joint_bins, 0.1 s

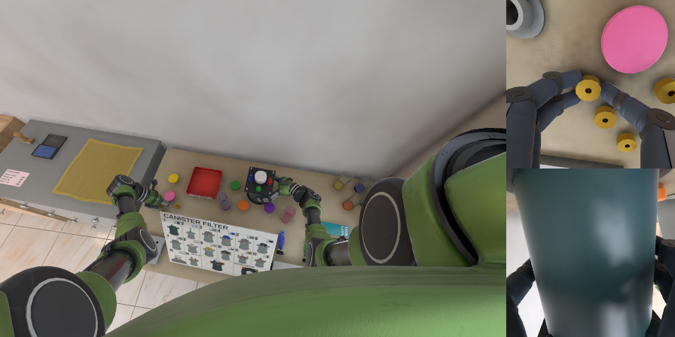R joints 24 -6 57 -74 56 -48, 443 -140 75, 33 92 -21, -94 33 1, 99, tips 0 -56 145, 12 61 146, -12 60 147. L joints 23 19 51 28 -96 43, 490 340 17, 3 2 -100, -35 -94 -3, 17, tips 0 17 145, 12 -17 146, -12 -17 146. Torso joints 759. Base. Head -14 63. Camera 91 -14 985, 44 -11 -89, -25 -97 0

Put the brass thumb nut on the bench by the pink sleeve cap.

128 127 130 127 128 129 171 128 112 132 128 143 129 128 143 130 128 128 128 128 128 128 5 128 130 129 128 125 130 128 126 128 128 128 128 128 128 128
